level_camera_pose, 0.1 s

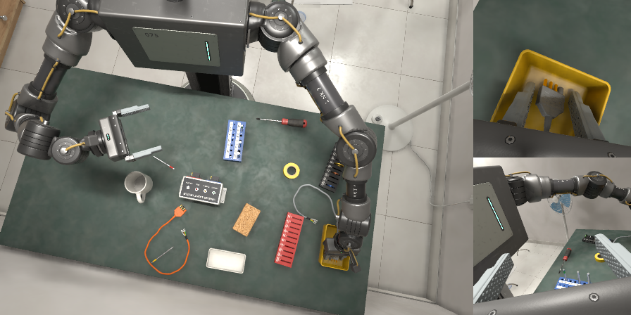R -226 770 215, 94 11 32, 32 0 -95, 110. L 365 1142 -171, -1 88 -47, -100 0 2, 46. Base. Camera 1944, 0 98 17, 100 0 0
R444692304594511532532500405110 L591785207499588453400500502046 B500500500

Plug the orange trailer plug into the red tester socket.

R444694303594514532533499406070 L591782207
